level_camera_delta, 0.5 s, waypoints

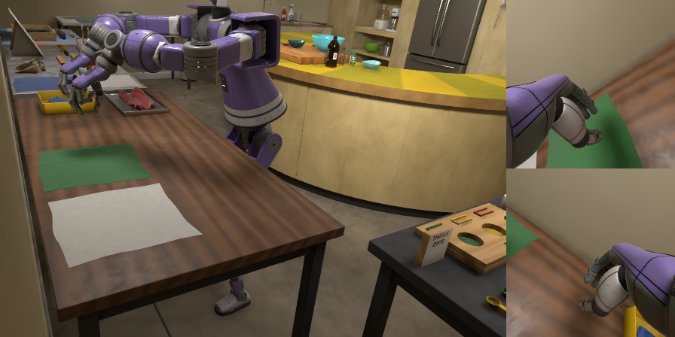R -592 396 1397, 0 100 0, -85 0 -52, 26, tips 15 26 124, 23 67 125, 6 67 125, -10 40 66. L -482 391 1217, 0 100 0, 86 0 52, 27, tips 15 -26 124, 24 -68 125, 6 -68 125, -10 -40 66. Base. Camera 1409, 3 41 91, 100 -8 0

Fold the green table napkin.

R499500501500500500501t500500500i500500500m500501500r500500500 L499500501500500500501t500500500i500499500m500500500r500500500 B499583495
